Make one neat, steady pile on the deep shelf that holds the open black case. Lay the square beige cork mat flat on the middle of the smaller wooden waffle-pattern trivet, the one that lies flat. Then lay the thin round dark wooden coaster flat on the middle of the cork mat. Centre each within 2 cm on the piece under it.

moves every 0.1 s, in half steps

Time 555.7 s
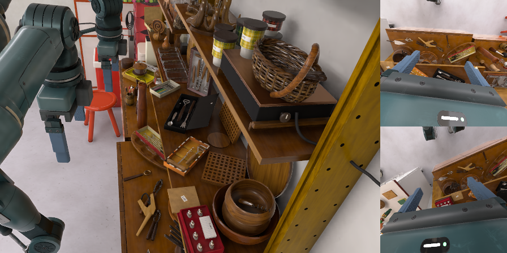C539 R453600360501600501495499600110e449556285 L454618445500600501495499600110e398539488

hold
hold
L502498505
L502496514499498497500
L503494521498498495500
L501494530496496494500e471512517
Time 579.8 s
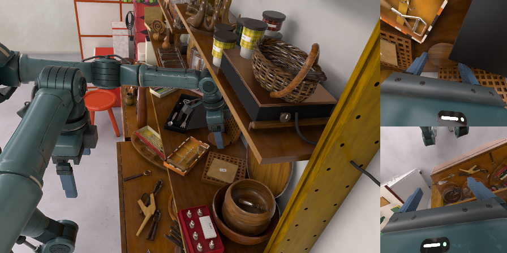C539 R453625360501600501495499600110e449581285 L541661438530595497511500599076e450613446

L498466486
L499470466500502500500
L500480446500504500500
L500490433500506500500
L499498430500506500500
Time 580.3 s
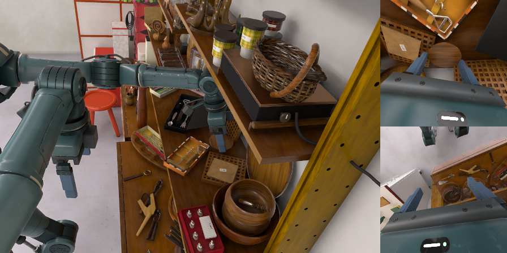C539 R453625360501600501495499600110e449581285 L541655426530595496514500599076e451610442

L499502430
L500502428500504500500
L500500433500506500500
L500498437
L500500446500504500500
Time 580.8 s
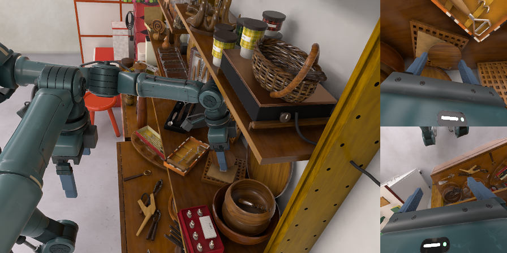C539 R453625360501600501495500600110e449581285 L541655408530595495518500598076e453609431

L498504454
L500512469500502500500
L501518480
L501516489
L501510498
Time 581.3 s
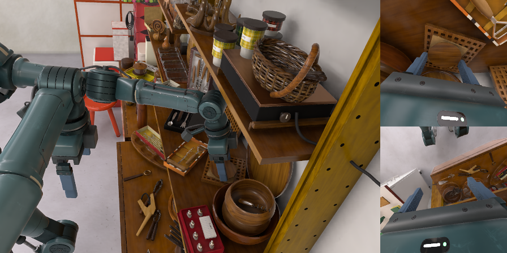C539 R453625360501600501495499600110e449581285 L541658401529595495519500598076e453610424

hold
L500502500
hold
hold
L500500500500500500530
hold
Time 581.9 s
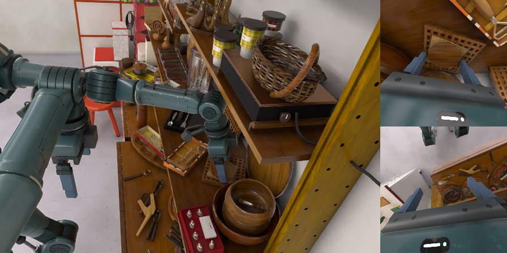C539 R453625360501600501495499600110e449581285 L541659401529595494519500598086e453610424

hold
hold
hold
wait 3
L497494501
L496486500
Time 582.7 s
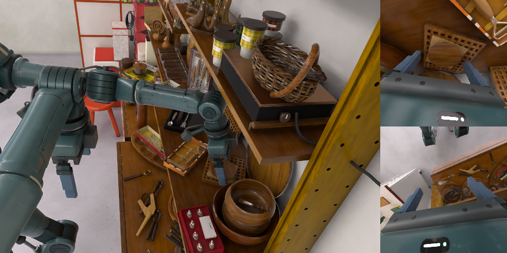C539 R453625360501600501495499600110e449581285 L541658401530595494519500598106e453610425

L483482498
L462482490e497516565
L442488487
L425494485499502502500
L415496482
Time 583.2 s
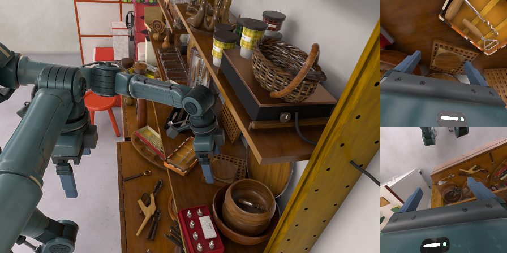C539 R453625360501600501495499600110e449581285 L530654399530595494520500598106e451615441

L412492483
L418488481
L432486484
L450490489
L468492493
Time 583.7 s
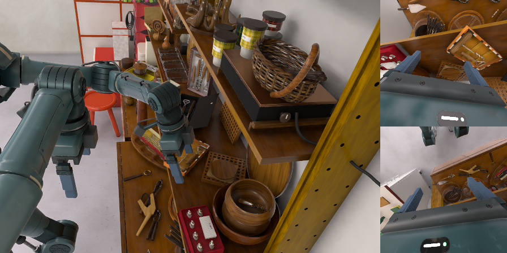C539 R453625360501600501495499600110e449581285 L511651394530595494520500598106e447620452

L482494496
L492498498
L498500499
hold
hold
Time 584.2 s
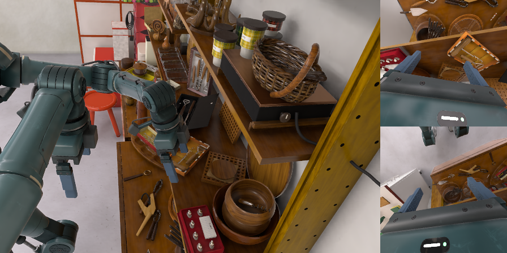C539 R453625360501600501495499600110e449581285 L508650394529595494520500598106e447620452

hold
hold
hold
hold
hold
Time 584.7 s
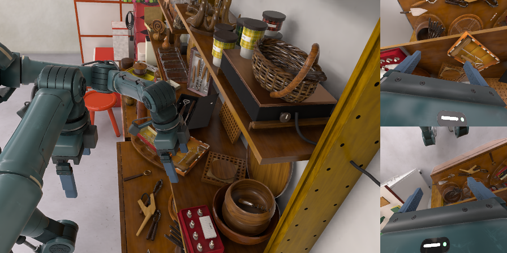C539 R453625360501600501495499600110e449581285 L508650394529595494520500598106e447620452

done
